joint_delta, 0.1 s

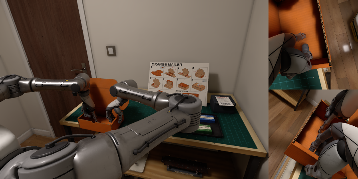R joints 71 53 -68 108 96 -59 -21, 609 -94 902, 0 -8 -100, 7 99 -8, 26, tips 15 29 134, 24 71 135, 6 71 135, -11 72 131. L joints 80 43 -75 101 88 -88 3, 604 134 905, -22 60 -77, -27 73 63, 0, tips 29 -90 91, 29 -155 105, 6 -43 69, -9 -39 64. Torso joints 663. Base. Camera -43 -444 1419, 86 30 -41, 29 -95 -7

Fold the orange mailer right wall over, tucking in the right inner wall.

R516518531501542482495501t500500500i500501500r500500500 L505480479478499475506500t500500500i499498497m500500500r499499500 T499 B500500500
